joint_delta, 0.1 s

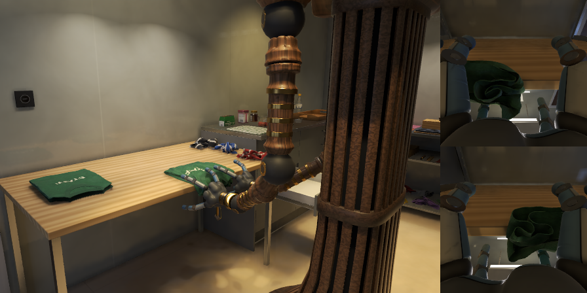R joints -51 -10 17 67 -126 -45 94, 623 -105 777, 100 0 0, 1 71 71, 195, tips 0 -108 179, 109 0 179, 0 109 179, -109 0 179. L joints -42 -10 11 68 -132 -42 97, 624 111 777, 100 -1 0, 0 71 -71, 195, tips 0 109 179, 109 0 179, 0 -109 179, -109 0 179. Torso joints 505. Base. Camera -463 1078 1319, 68 -70 -22, -72 -69 0

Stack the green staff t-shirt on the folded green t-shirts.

R500503503498497502501500t500500500i498500500m500499500r501500500 L500502504498497503502500t500498501i497500501m500503501r503500501 B500500500
